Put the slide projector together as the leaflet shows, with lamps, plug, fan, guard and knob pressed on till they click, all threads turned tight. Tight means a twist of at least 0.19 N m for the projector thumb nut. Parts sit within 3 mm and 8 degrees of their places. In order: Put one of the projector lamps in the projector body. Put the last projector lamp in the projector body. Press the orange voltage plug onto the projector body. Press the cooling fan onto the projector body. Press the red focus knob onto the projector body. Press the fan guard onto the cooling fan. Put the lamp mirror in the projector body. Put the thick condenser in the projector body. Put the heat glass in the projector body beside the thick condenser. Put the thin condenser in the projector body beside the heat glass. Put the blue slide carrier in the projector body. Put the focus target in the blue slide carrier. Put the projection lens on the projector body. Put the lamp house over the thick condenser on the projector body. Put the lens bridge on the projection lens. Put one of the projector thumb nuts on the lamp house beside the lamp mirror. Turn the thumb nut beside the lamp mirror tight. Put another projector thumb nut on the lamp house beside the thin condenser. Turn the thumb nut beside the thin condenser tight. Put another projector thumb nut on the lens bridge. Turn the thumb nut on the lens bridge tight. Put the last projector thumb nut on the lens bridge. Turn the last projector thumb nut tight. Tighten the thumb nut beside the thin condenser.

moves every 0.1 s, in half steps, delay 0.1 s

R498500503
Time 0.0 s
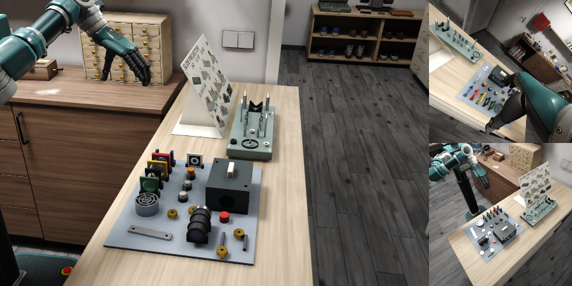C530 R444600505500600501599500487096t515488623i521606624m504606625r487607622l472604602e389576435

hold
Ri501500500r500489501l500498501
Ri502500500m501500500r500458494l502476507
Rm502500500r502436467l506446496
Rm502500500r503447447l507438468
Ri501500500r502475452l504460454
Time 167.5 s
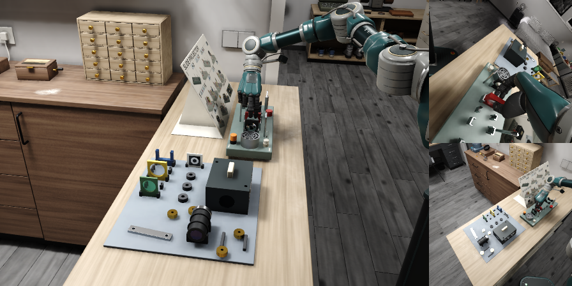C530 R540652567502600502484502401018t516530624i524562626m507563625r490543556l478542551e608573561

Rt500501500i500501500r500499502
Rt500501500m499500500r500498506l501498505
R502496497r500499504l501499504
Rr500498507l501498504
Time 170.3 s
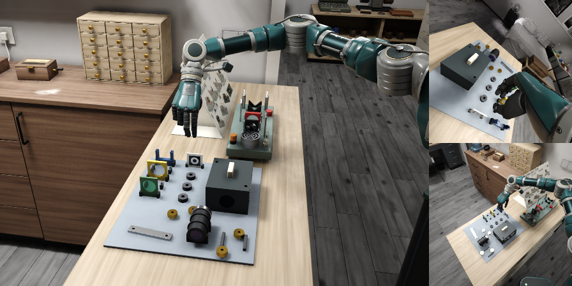C530 R484642503501600500485500401018t515531624i523563626m506563626r490540566l478539560e564580545

R434510419500498503500
R434510419
R435510420
R440514427
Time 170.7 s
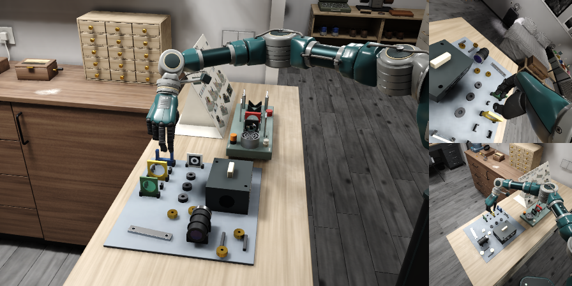C530 R470644488500600500486500401018t515531624i523563626m506563626r490540566l478539560e549588530

R449518436
R465528453
R481534473e477516455
R494530491e487508475
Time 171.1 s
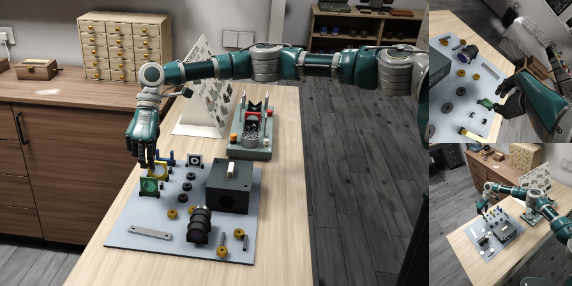C530 R461650477500600500485500401018t515531624i523563626m506563626r490540566l478539560e541592517

R501518498
R503508500
R504504498
hold
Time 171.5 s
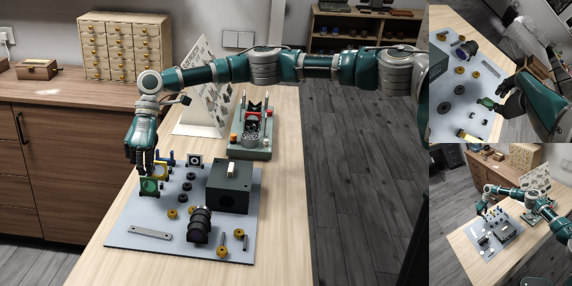C530 R461654477500600500485500401018t515531624i523563626m506563626r490540566l478539560e540593516

hold
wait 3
R506498499
R509496502
hold
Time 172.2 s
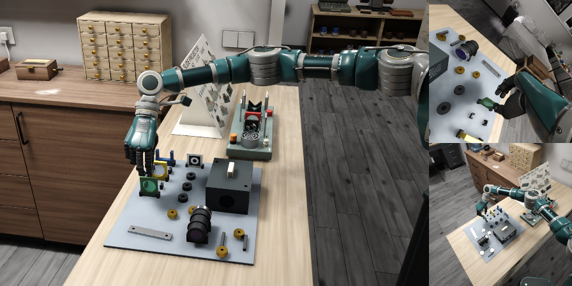C530 R461653477500600500486500401018t515531624i523563626m506563626r490540566l478539560e540593517

hold
hold
hold
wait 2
R503516502
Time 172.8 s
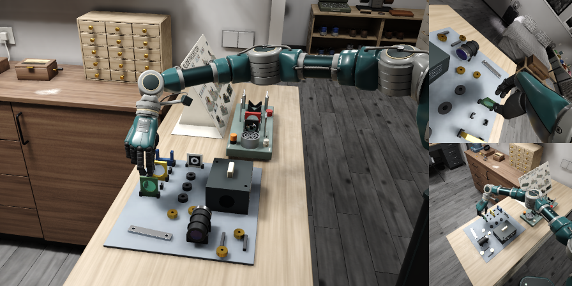C530 R461654477500600500486500401018t515531624i523563626m506563626r490540566l478539560e541592517

R500532503
R502534501
R504522498
R506510499
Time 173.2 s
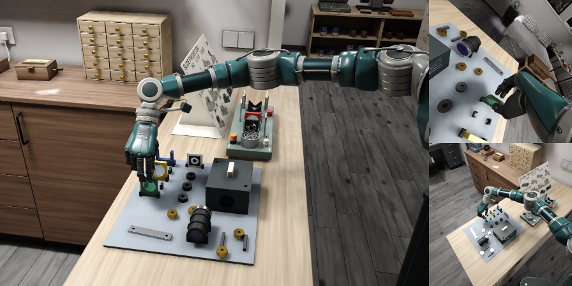C530 R461660478500600500486500401018t515531624i523563626m506563626r490540566l478539560e540595515

hold
R503498500
Rt500503500i500495500m500497500
R504498498t500505500i500493500m500495500
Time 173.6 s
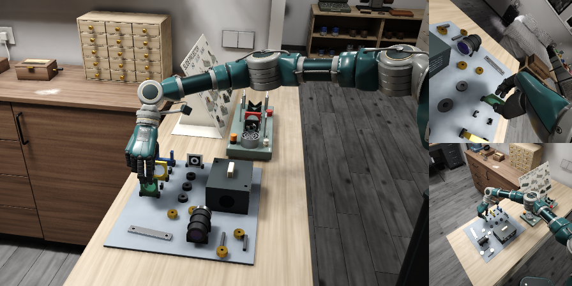C530 R461660478500600500485500401015t515532624i524561626m506562626r490540566l478539560e540596515

Rt500505500m500495500
Rt500505500i500493499m500494500
Rt500505500i500493499m500494500
Rt500505500m500494500
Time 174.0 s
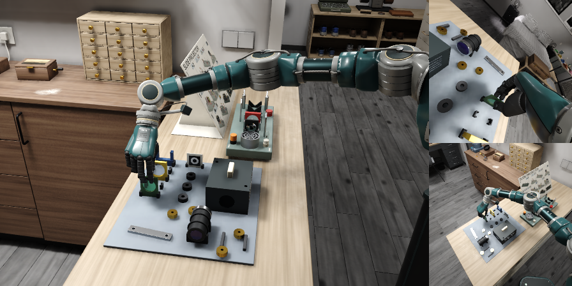C530 R461660478500600500486500401003t515537625i524554626m506555626r490540566l478539560e540596515

Rt500501500i500499500
Rt501509497i499496498m500497498r500500499l501501499
Rt502517493i498492497m499494496r500500497l501501497
Rt503523490i497489495m499492494
Rm499491495r500500497
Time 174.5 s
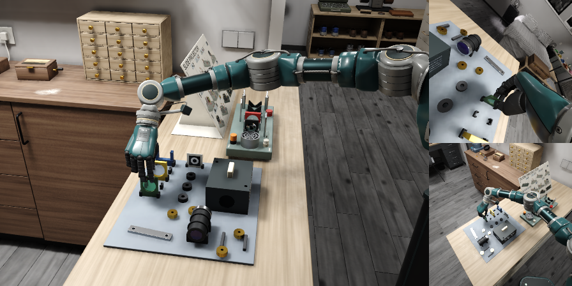C530 R461661478500600500485500401000t515538624i524553626m506554625r490540564l479539558e540596515

Ri497488495m499490495r500500497l501500498
Rt502521492l501500498
Rr500500497l500500498
Rr500500497l500500498
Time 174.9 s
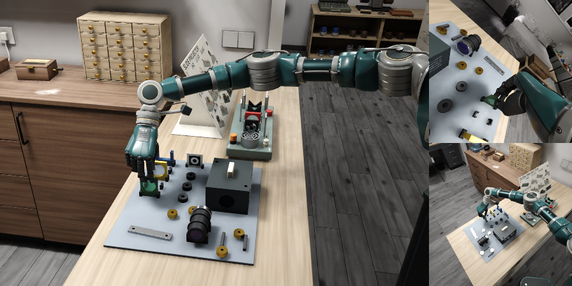C530 R461661477500600500485500401000t515539624i524553626m505554625r490540561l479540555e540596515

R504496501
R504482501r500501497l500501498
R506464499
R507442500
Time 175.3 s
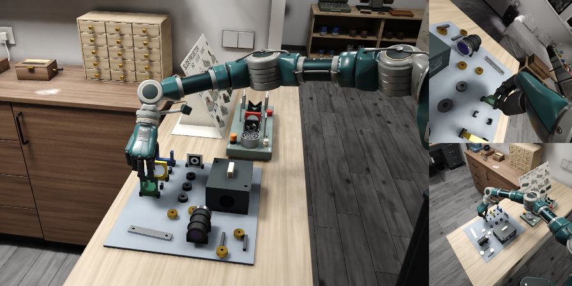C530 R461658478500600500485500401000t515539624i524553626m505554625r490541558l479540553e540594516

R510426507r500501499l500501499
R521422531
R536430558
R548450582r499501499l500501499
